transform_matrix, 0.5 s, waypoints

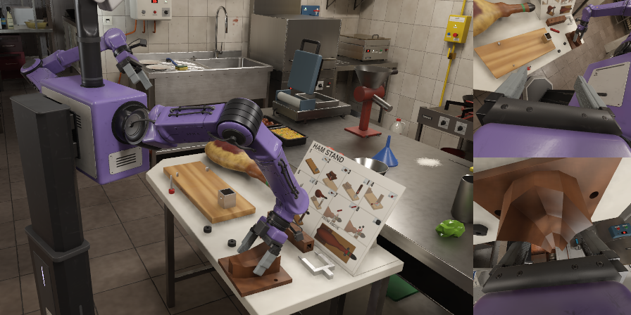R 225 -507 48, -55 21 -81, -35 -94 0, 94. L 340 177 425, 7 -73 -68, -81 -44 39, 94. Base. Camera -543 -1146 774, 68 63 -38, 69 -72 4
right matrix: 0.757 -0.353 -0.550 0.225 -0.284 -0.936 0.210 -0.507 -0.588 -0.003 -0.809 0.048; gripper: 0.094
left matrix: 0.589 -0.805 0.068 0.340 -0.520 -0.442 -0.731 0.177 0.618 0.395 -0.679 0.425; gripper: 0.094
base: 0.000 0.000 0.000

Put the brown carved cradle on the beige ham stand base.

right matrix: 0.755 -0.361 -0.547 0.224 -0.294 -0.932 0.209 -0.506 -0.586 0.003 -0.811 0.043
left matrix: 0.589 -0.805 0.068 0.340 -0.520 -0.442 -0.731 0.177 0.619 0.395 -0.679 0.425
base: 0.000 0.000 -0.001
